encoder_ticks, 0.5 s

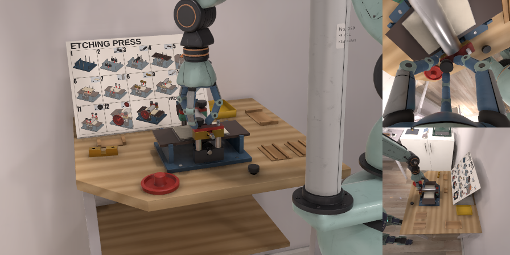R joints -36 24 112 -6 40 -165, 361 267 125, 0 -1 -100, -90 -43 0, 35, tips 0 -26 146, 22 12 146, -22 12 146. Torso joints 308. Base. Camera -558 561 482, 89 -27 -36, -30 -95 -2
1635,2319,3323,1985,2503,171,35,0,-26,146,22,12,146,-22,12,146,308,0,0,2048

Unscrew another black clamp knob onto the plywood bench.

1636,2315,3320,1992,2512,873,38,0,-27,146,23,14,146,-22,13,147,308,0,0,2048
